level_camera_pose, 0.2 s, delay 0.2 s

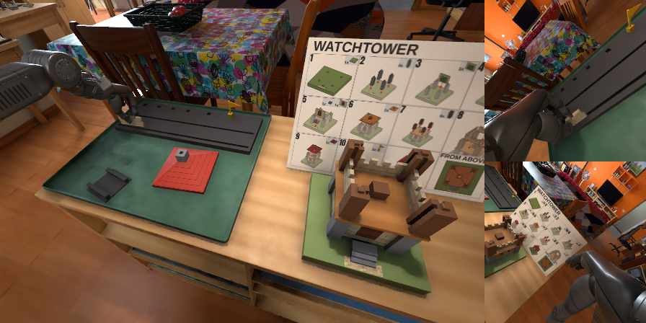R 470 113 101, 0 100 0, -5 0 100, 96, tips 15 -12 123, 21 106 124, 4 106 125, -13 107 122, -28 104 102. L -367 357 520, -7 100 2, -30 0 -95, 1, tips 15 -39 124, 24 -54 126, 6 -54 125, -10 -41 57, -22 -41 51. Base. Camera 421, -4 74 67, 100 6 0
R618528275500600500495500600096t500500500i500500500m500500500r500500500l500500500 L408589380493600502470500405001t500500500i500500500m500500500r500500500l500500500 B500500500

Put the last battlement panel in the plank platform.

L429583366493600503470501405000t502482493i498510496m500509496r500499499l501501501
